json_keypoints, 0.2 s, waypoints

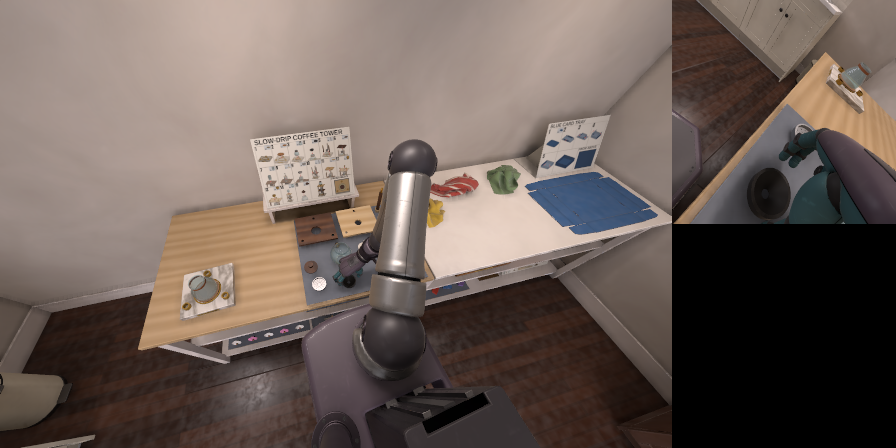R 347 -42 52, 0 0 -100, -3 100 0, 70, tips 15 4 124, 24 89 125, 6 89 125, -10 40 66, -21 39 60. Base. Camera 13 129 920, 57 -19 -80, -32 -95 0
{"arm": {"points": [346.8, -41.1, 171.8, 348.4, -86.4, 51.9, 346.0, 3.4, 51.6], "thumb": [14.7, 4.2, 124.4], "index": [23.6, 89.1, 125.5], "middle": [6.0, 89.1, 124.9], "ring": [-9.8, 40.3, 65.9], "little": [-21.3, 39.3, 59.7]}, "base": [0.0, 0.0, 0.000]}

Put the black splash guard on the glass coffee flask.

{"arm": {"points": [346.7, -40.9, 166.3, 348.3, -84.8, 46.4, 345.9, 2.3, 46.2], "thumb": [14.7, 7.2, 124.4], "index": [23.6, 88.1, 125.5], "middle": [6.0, 88.1, 124.9], "little": [-21.1, 39.3, 59.8]}, "base": [-0.1, 0.2, 0.000]}
